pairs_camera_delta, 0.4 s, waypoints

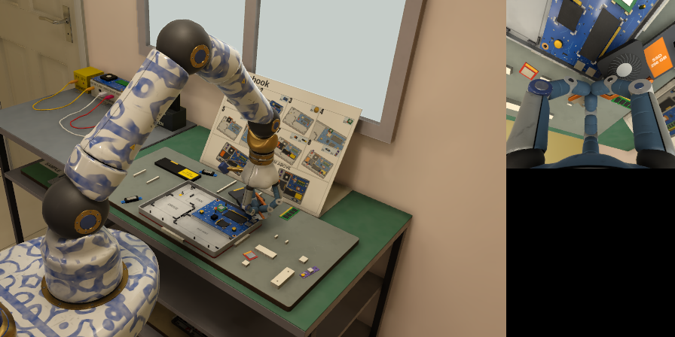R 11 108 1300, -6 86 50, 61 -37 70, 3, tips 0 -9 132, 8 4 133, -9 6 133. Base. Camera 812, 7 -86 -50

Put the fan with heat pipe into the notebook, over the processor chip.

position x=-80 y=-28 z=+40 rotation rx=+0.8 ry=-17.3 rz=-9.1 grip=-3 thumb thumb_x=+0 thumb_y=+2 thumb_z=-2 index index_x=-4 index_y=+0 index_z=-2 middle middle_x=+5 middle_y=-3 middle_z=-3 | base forward=+0 left=+0 turn_left=+0.0
